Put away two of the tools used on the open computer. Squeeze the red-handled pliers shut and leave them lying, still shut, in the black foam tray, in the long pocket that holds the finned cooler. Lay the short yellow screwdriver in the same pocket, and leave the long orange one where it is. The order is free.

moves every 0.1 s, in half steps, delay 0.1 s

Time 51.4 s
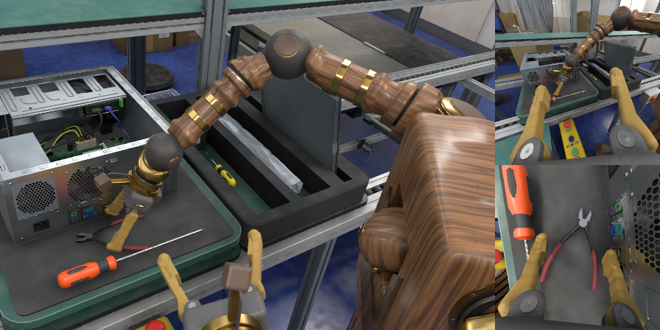C536 R454679426455589487473501596091e538584457 L504609356479507598594474522100e548576237

R507508496
hold
hold
hold
R506498497501500501460
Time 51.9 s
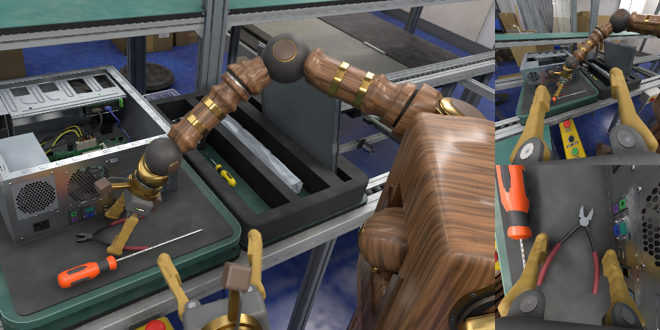C536 R454681426455588487473501596091e537584457 L504609355479507598594474522100e548576237

R506498497501500501460
R506498497501500501460
R509498495500500500464
hold
hold
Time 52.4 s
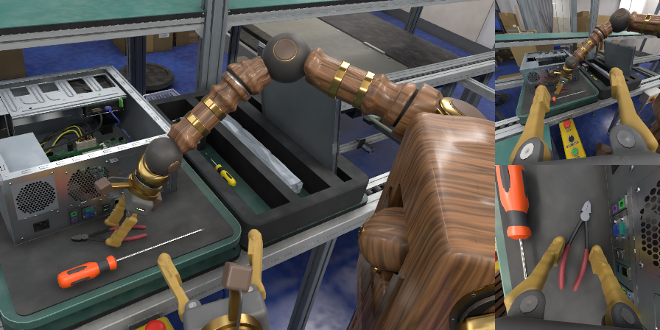C536 R454681426455588487473500596043e537584457 L504609355479507598594474522100e548576237

hold
hold
R517498501
R529498506
R548498514
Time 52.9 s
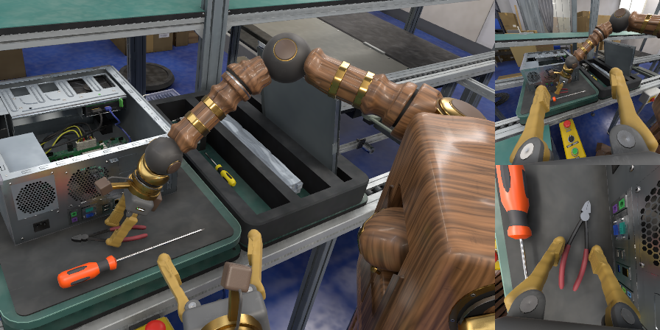C536 R455681426455588487473500596043e538584458 L504609355479507598594474522100e548576237

R563498521
R575500529501508499500
R586502532501518499500
R589504535501528499500
R586504535501534499500e511484509
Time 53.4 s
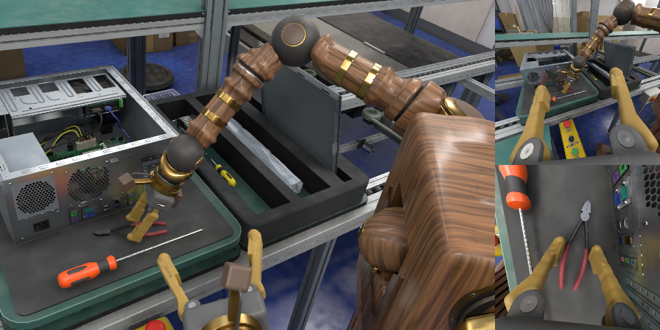C536 R467681432455589490479500598043e541574460 L504609355479506598594474522100e548576237

R580504535500536497500e514500525
R576502533500538497500e514508528
R572502532500538497500e513512526
R568502530501538499500e513516526
R566502531500538500500e510514520
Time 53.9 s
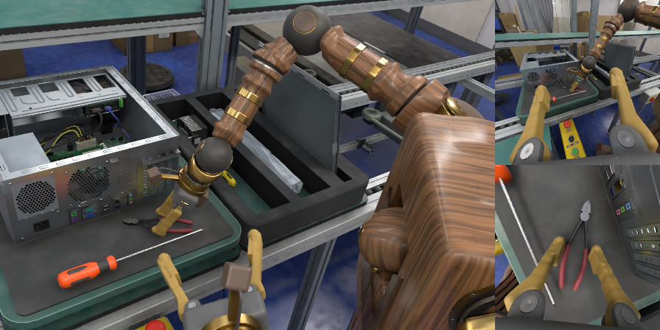C536 R480680438454589502504500600042e547574469 L504609355479507598594474522100e548576237

R565502530500538500500e510516520
R565502530500538497500
R566502531500538497500
R569502532500538497500
R572502529500538497500
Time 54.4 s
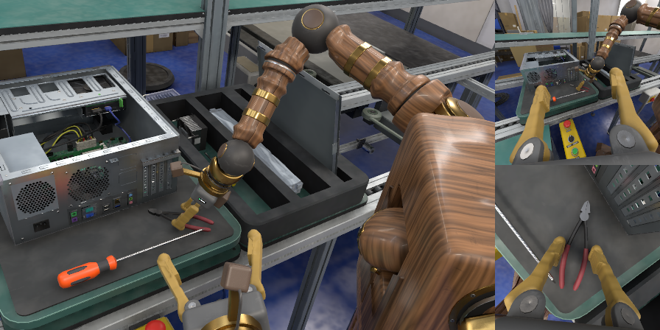C536 R491680444455589513529501596042e553575476 L504609355479507598594474522100e548576237

R578502523500540497500
R582502512500538497500
R585502493501530499500
R581502473501522499500
R572502454
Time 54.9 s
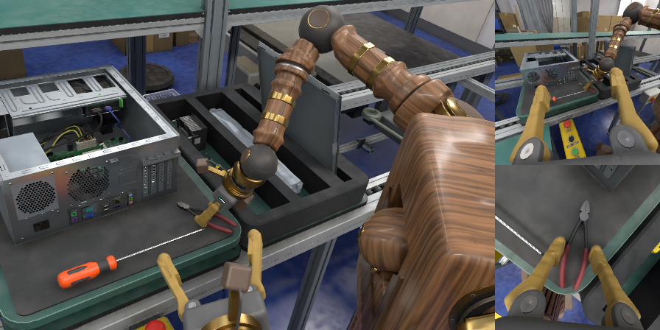C536 R506680445460589522549501587042e556577480 L504609356479507598594474522100e548576237

R559502446
R546502447500502497497
R535502455500500497496
R523504468500500497509
R514506482500500497510
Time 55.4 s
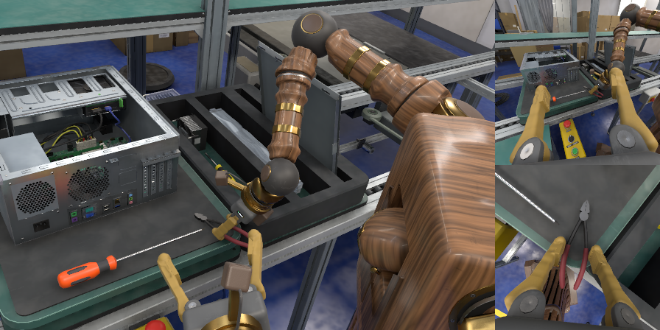C536 R514680437461589524552500585042e551578476 L504609355479507598594474522100e548576237

R509508489499500499508
R504506496500500500500
R504504499
hold
hold
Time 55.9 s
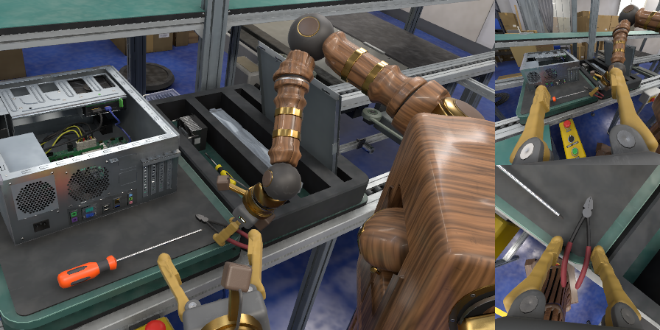C536 R515682435461589523552500585050e550579475 L504609355479507598594474522100e548576237

R503500500500500500460
R503500500500500500460
R503500500500500500490
R503500500500500500490
R504500499500500500490
hold
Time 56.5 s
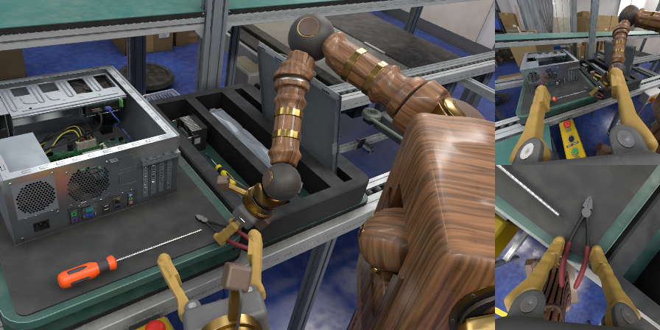C536 R514682435461589523552500585044e550579475 L504609355479507598594474522100e548576237

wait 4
R504486502
R507470507
R514454528500502500500
R524450554500508500500
R534462582500522500500
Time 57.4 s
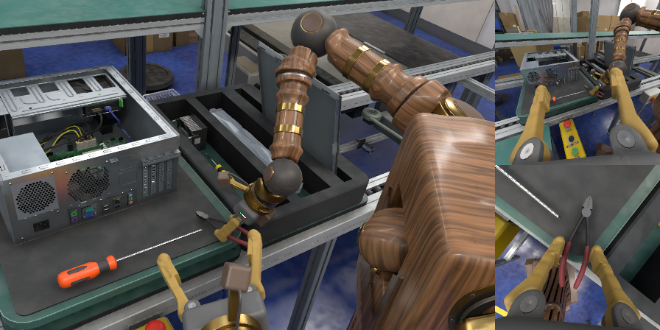C536 R515677437461589523552500585044e555575478 L504609355479506598594474522100e548576237

R545478605501536499500
R550490614501546499500
R552496620503552500500
R552502623503550500500
R554512621503546500500
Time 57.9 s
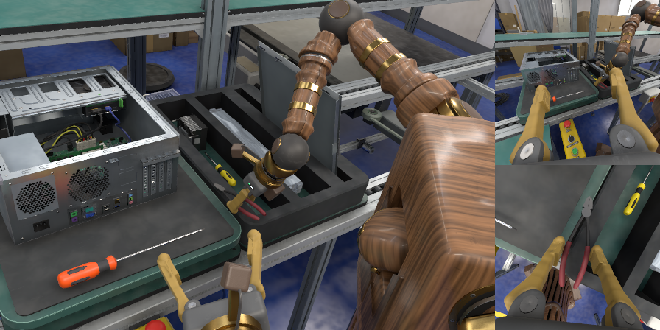C536 R523674457468589532571500570044e572575491 L504609355479506598594474522100e548576237

R548542603501534499500
R537574577
R526592544
R516594521
R511578506
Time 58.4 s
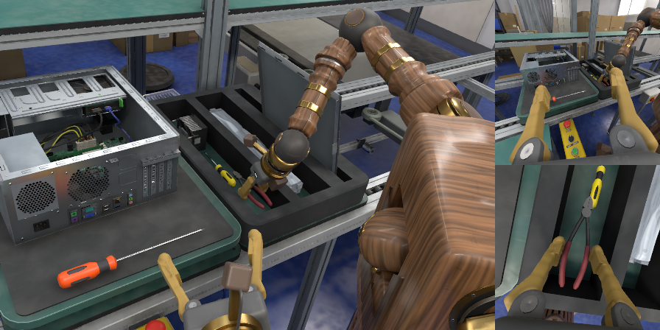C536 R530684474475589538583500556044e578583496 L504609355479507598594474522100e548576237

R507560499
R506540497
R504526499
R504514499
hold
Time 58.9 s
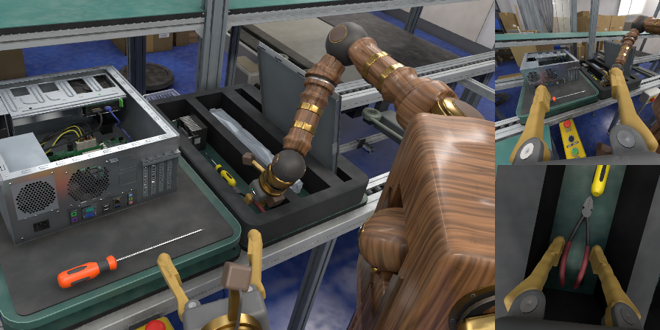C536 R530695474475589538583500556044e574589495 L504609355479507598594474522100e548576237

hold
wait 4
R506498500
hold
hold
R504500502501500501510
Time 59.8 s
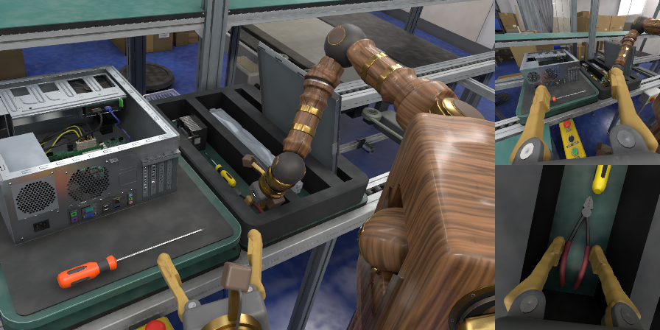C536 R531696474475589537583500556044e574589495 L504609355479507598594474522100e548576237

R504500502501500501508
hold
hold
R506494500500500500505
R506486500
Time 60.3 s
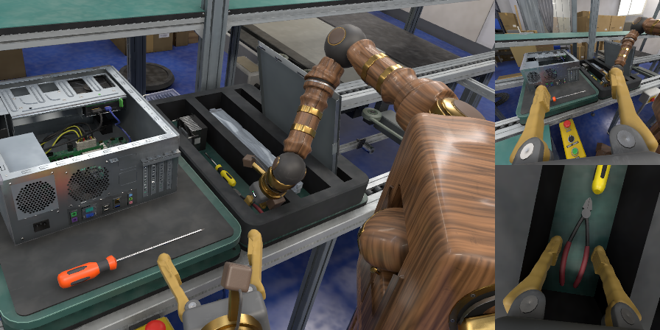C536 R531696474474589538583500556052e574589495 L504609355479507598594474522100e548576237

R506468497e490478492
R507448496e496462493
R507426493e509450498
R509404495
R507390496
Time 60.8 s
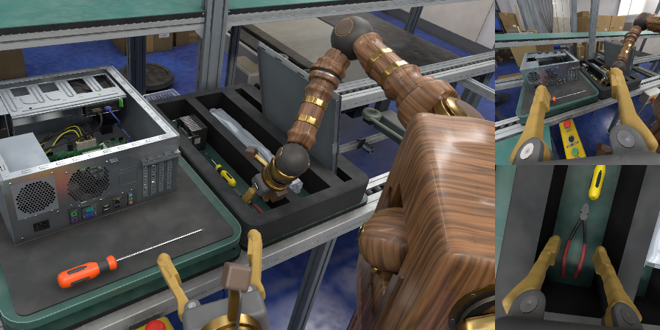C536 R531686473474589537583500556057e579583496 L504609355479506598594474522100e548576237

R507382499
R506382500
R504386502
R504396504
R504412504
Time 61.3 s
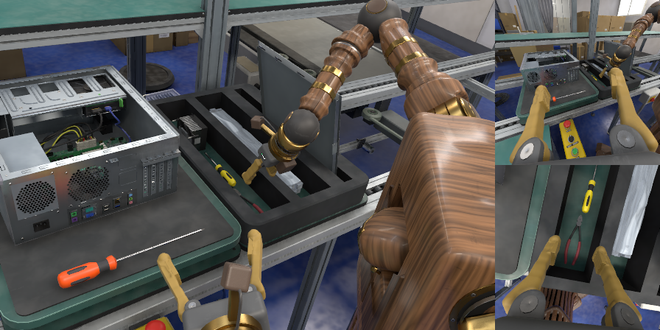C536 R531664473474589537583501556057e592572498 L504609355479506598594474522100e548576237

R504434504
R504460504
hold
hold
hold
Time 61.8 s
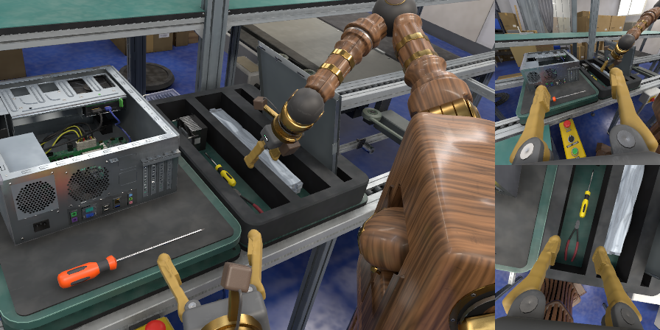C536 R531656473474589537583500556057e596570498 L504609355479507598594474522100e548576237

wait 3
R506496503
hold
hold
R506498503
hold
hold
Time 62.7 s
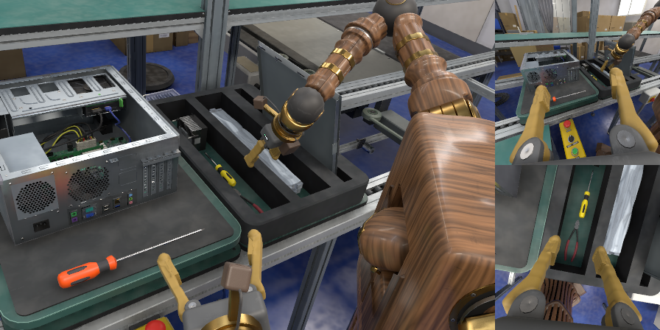C536 R531656473474589538583500556057e597570498 L504609355479507598594474522100e548576237

hold
hold
hold
hold
hold
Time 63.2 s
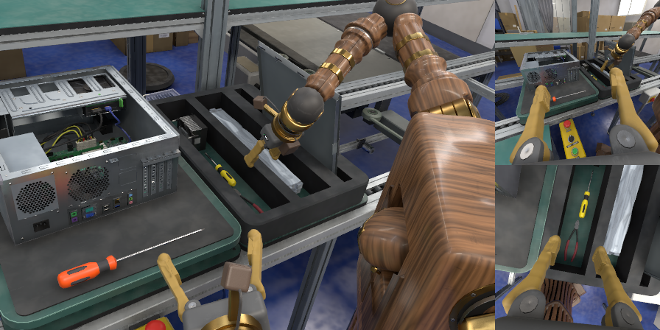C536 R531656473474589538583500556057e597570498 L504609355479507598594474522100e548576237

done
